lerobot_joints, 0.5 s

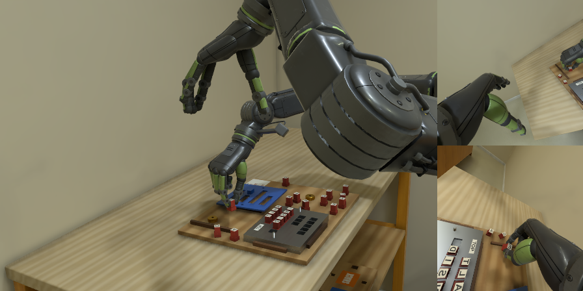R joints 87 26 -93 79 98 -46 -13, 558 -4 85, -1 5 -100, 46 89 4, 1, tips 15 35 124, 16 58 125, 6 44 67, -10 40 60, -21 40 54. L joints 116 58 -73 109 -93 100 -130, 442 254 370, 0 0 -100, -100 0 0, 96, tips 15 12 123, 21 -106 124, 4 -106 125, -13 -107 122, -28 -104 102. Torso joints 422. Base. Camera 147 936 515, 40 -87 -27, -91 -41 -5
{"right_j1.pos": 87.0, "right_j2.pos": 25.7, "right_j3.pos": -93.5, "right_j4.pos": 79.1, "right_j5.pos": 98.3, "right_j6.pos": -46.3, "right_j7.pos": -12.9, "right_grip.pos": 1, "right_thumb_x.pos": 14.9, "right_thumb_y.pos": 35.0, "right_thumb_z.pos": 123.8, "right_index_x.pos": 16.4, "right_index_y.pos": 57.9, "right_index_z.pos": 125.2, "right_middle_x.pos": 6.3, "right_middle_y.pos": 44.1, "right_middle_z.pos": 67.0, "right_ring_x.pos": -9.8, "right_ring_y.pos": 40.4, "right_ring_z.pos": 59.7, "right_little_x.pos": -21.3, "right_little_y.pos": 39.8, "right_little_z.pos": 53.9, "left_j1.pos": 116.3, "left_j2.pos": 57.7, "left_j3.pos": -72.7, "left_j4.pos": 109.1, "left_j5.pos": -92.8, "left_j6.pos": 99.6, "left_j7.pos": -129.7, "left_grip.pos": 100, "left_thumb_x.pos": 15.0, "left_thumb_y.pos": 12.0, "left_thumb_z.pos": 123.1, "left_index_x.pos": 21.1, "left_index_y.pos": -105.7, "left_index_z.pos": 124.2, "left_middle_x.pos": 4.0, "left_middle_y.pos": -106.2, "left_middle_z.pos": 125.3, "left_ring_x.pos": -12.6, "left_ring_y.pos": -106.9, "left_ring_z.pos": 121.5, "left_little_x.pos": -28.2, "left_little_y.pos": -104.4, "left_little_z.pos": 102.2, "t1.pos": 421.9, "forward.pos": 0.0, "left.pos": 0.0, "turn_left.pos": 0.0}

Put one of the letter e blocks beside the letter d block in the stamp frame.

{"right_j1.pos": 84.8, "right_j2.pos": 32.9, "right_j3.pos": -94.6, "right_j4.pos": 106.6, "right_j5.pos": 51.3, "right_j6.pos": -49.0, "right_j7.pos": 59.1, "right_grip.pos": 0, "right_thumb_x.pos": 16.1, "right_thumb_y.pos": 46.2, "right_thumb_z.pos": 120.2, "right_index_x.pos": 17.4, "right_index_y.pos": 45.9, "right_index_z.pos": 121.2, "right_middle_x.pos": 6.4, "right_middle_y.pos": 44.7, "right_middle_z.pos": 63.0, "right_ring_x.pos": -9.9, "right_ring_y.pos": 41.5, "right_ring_z.pos": 57.0, "right_little_x.pos": -21.3, "right_little_y.pos": 40.8, "right_little_z.pos": 52.1, "left_j1.pos": 116.5, "left_j2.pos": 57.6, "left_j3.pos": -72.9, "left_j4.pos": 108.8, "left_j5.pos": -92.7, "left_j6.pos": 99.6, "left_j7.pos": -129.9, "left_grip.pos": 100, "left_thumb_x.pos": 15.0, "left_thumb_y.pos": 12.0, "left_thumb_z.pos": 123.1, "left_index_x.pos": 21.1, "left_index_y.pos": -105.6, "left_index_z.pos": 124.2, "left_middle_x.pos": 4.0, "left_middle_y.pos": -106.2, "left_middle_z.pos": 125.3, "left_ring_x.pos": -12.6, "left_ring_y.pos": -106.9, "left_ring_z.pos": 121.5, "left_little_x.pos": -28.2, "left_little_y.pos": -104.4, "left_little_z.pos": 102.2, "t1.pos": 420.1, "forward.pos": 0.0, "left.pos": -0.1, "turn_left.pos": 0.0}
